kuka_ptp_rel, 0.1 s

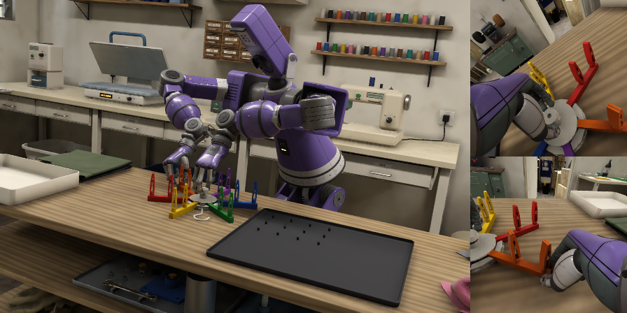R joints -51 147 59 119 29 -51 131, 511 2 16, 4 45 -89, 100 -10 0, 2, tips 15 34 124, 16 58 125, 6 44 67, -10 36 61. L joints 129 45 -109 119 51 -82 105, 530 165 53, 0 -2 -100, -91 -42 0, 34, tips 15 -22 124, 24 -71 125, 6 -71 125, -10 -40 66. Torso joints 355. Base. Camera 1404 1348 489, -63 -75 -22, -78 62 9

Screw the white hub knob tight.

R: GRIP(0.0)
L: PTP_REL {A1 -1.40, A2 -3.85, A3 1.68, A4 -4.17, A5 3.97, A6 -6.78, A7 9.02}
L: GRIP(34.9)
